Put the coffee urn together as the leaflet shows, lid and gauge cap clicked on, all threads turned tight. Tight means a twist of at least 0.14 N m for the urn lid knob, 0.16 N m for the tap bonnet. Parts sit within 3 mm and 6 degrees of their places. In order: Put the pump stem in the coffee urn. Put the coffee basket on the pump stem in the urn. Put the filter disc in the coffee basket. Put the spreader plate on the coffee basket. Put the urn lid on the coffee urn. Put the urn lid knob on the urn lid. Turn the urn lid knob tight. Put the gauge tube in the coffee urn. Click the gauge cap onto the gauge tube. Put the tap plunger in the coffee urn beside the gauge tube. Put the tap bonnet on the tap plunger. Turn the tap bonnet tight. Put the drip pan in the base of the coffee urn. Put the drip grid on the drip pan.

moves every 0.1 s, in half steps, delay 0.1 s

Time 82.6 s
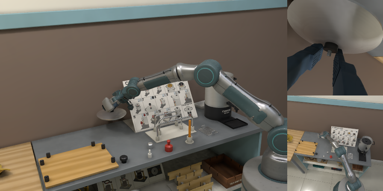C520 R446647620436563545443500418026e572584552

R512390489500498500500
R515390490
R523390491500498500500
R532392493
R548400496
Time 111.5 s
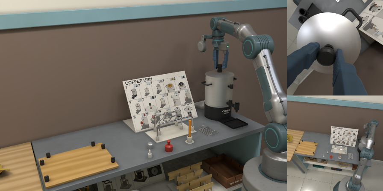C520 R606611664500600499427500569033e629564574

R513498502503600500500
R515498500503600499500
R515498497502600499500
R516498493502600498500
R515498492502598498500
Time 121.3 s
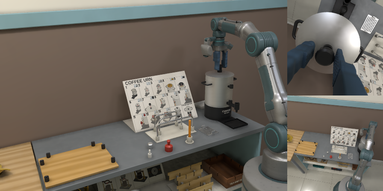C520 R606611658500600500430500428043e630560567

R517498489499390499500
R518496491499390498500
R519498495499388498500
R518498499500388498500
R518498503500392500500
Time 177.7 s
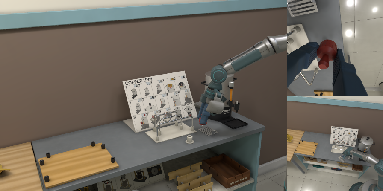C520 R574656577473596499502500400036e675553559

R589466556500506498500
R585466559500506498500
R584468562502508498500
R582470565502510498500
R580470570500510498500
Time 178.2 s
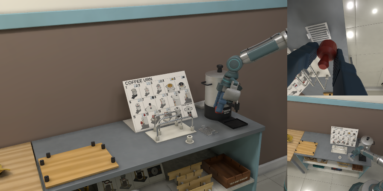C520 R596647594473596501496500400036e694548559

R579472573500510498500
R576472574502512498500
R576472572502512498500
R573472571500512498500
R566476566500512498500
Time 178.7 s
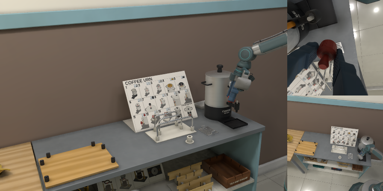C520 R616641613473596502486498401036e704547556

R552490553502510498500
R537506536
R520516519
R507518507502502500500
R502512500
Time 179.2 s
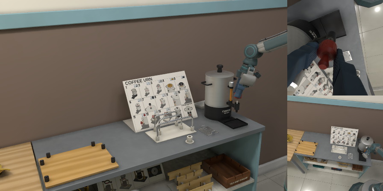C520 R624642622474596504482499402036e705547557

hold
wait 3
R502498500
R500498500
hold
hold
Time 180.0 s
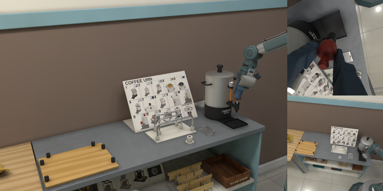C520 R624643622474596504481500402036e704547557

hold
R500506498
R500514498
R500516498
R502514498
R502514498
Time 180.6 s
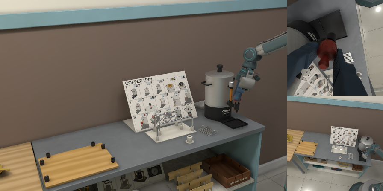C520 R624646622474597504481500402036e703547558

R502516498
R502516498
R502514498
R502508498
R500504500500506500500
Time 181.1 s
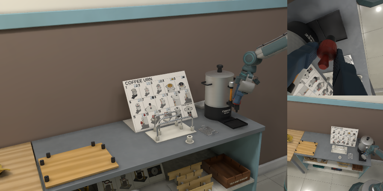C520 R624650621474596505481500402036e702547559

R496502503500532500500
R493502508500562500500
R493502511500584500500
R492502512500592500500
R495502513498596501500
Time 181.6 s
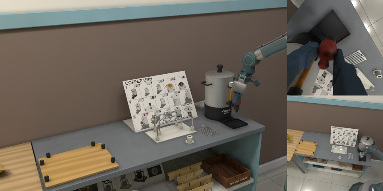C520 R623651623479597514443500418036e702547559

R497502517500600503500
R500502517500602503500
R503502517499604502500
R505502513502592502500
R506502510502574502500
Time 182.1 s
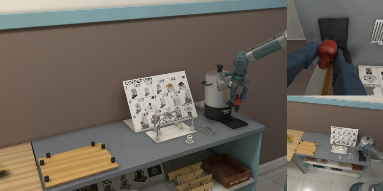C520 R622651628502597524400501506036e692549564

R505502505502548502500
hold
hold
R498500501503502501510
R496498499503496501508
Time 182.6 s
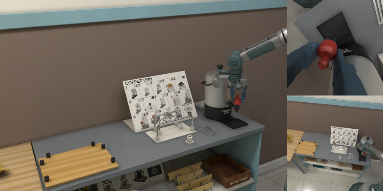C520 R623651629509597523406501533036e689550566

R494496494503470501500
R496496489502442499500
R498496484500420500500
R498496482500408502500
R501496482500404502500
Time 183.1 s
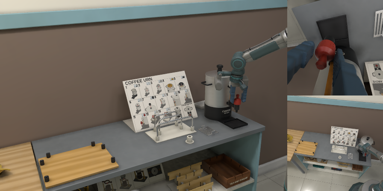C520 R621651626497597525401501486044e696548561

R504498481498404500500
R508498482498404499500
R511498483500404500500
R514496486500404500500
R515498487499408498500
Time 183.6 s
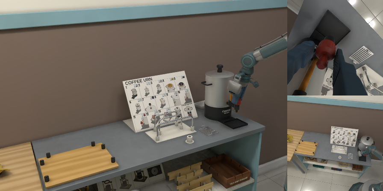C520 R622651622479597515442500419044e702547558

R513498490500420500500
R512498492500436500500
R509498495500462498500
hold
R502498498500498500500
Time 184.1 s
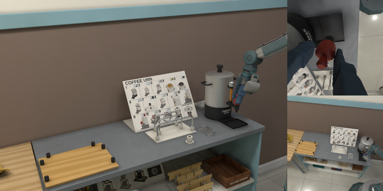C520 R625650620474597499503500400044e702547560

hold
hold
R502498502500500500460
R500498504500506500460
R496498506500532500460
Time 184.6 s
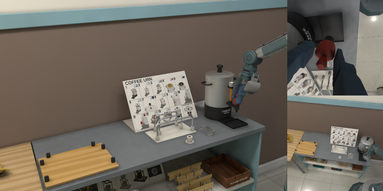C520 R625651620474597498504499400042e702547560

R492498504502558500462
R491498509502578500500
R490498510500588502500
R491498512501592502500
R492498514501594502500
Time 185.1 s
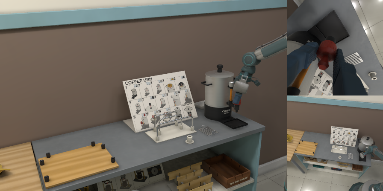C520 R623651623479597514443500418036e701547559

R496498517501596502500
R499498517502596501500
R502498517502596501500
R503498516502594501500
R506498513504582501500
